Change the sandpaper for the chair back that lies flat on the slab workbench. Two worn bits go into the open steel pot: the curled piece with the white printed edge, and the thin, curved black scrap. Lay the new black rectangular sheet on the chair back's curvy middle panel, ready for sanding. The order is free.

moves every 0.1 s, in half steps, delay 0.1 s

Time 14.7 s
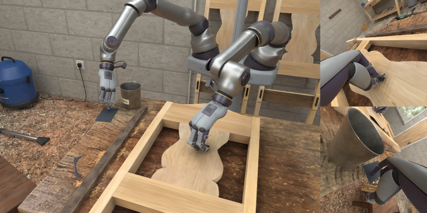C531 R437652503471595491531501405029t516516636i526586638m505536598r489530588 L532639418500600500578500563006t515460636i523446638m505429636r487439634

R498504504483498488500i500501500 L500504502t503485495m500501500
R495508505474498481500
R496510504470498478500 Lr500501500
R496512502470498478500
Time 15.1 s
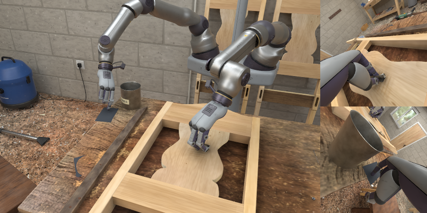C531 R438653503478596482532489406029t516516636i526586638m505536598r489530588 L532639418500600500578500563006t515460636i523446638m505430636r487440634

R496512502470498480500
R496512500470498480500t500505501i499495500 L500494504
R498510496470498478500 L503476508
R501510494470498478500i499495500 L502448514
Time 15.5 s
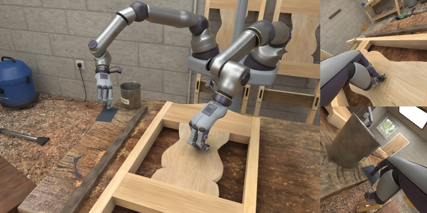C531 R437655503493592461530465411028t516517637i526585638m506536598r489530588 L532639419500600500578500563005t515460636i523446638m506430636r487440634

R500508496470500478500t500504500i499495500 L501422524
R500508496470500478500t500505500i499495500 L491416539502504498500
R501508494470498480500i499495500 L475420556502508498500
R501508494470498480500t500505500i499495500 L455440571504510498500
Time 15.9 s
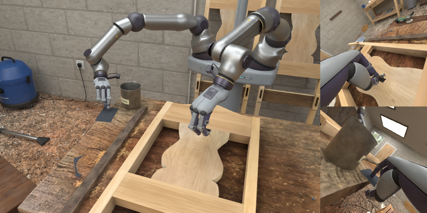C531 R438656501507581442523442422018t516523637i525578638m506536598r489530588 L532625424500600500579500562005t515460636i523446638m505430636r487441634

R501506494470500478500t500505500i499495500 L442462580504512498500
R501504494478500483500t500506500i499494500 L436480583502512496500
R502502496489500493500t500506500i499494500 L434482583502512498500
R502498496t500506500i500494500 L434482581502514500500
